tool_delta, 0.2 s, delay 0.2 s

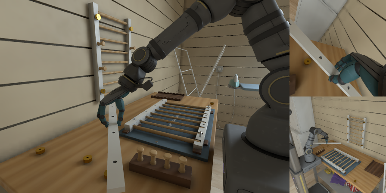R -99 187 409, 1 100 0, -97 1 -25, 22, tips 14 21 106, 18 56 106, 3 57 105. Base. Camera 309, 0 24 97, 100 0 0

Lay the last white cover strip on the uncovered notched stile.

R464459500501499557485t502523493i499486496m500493497
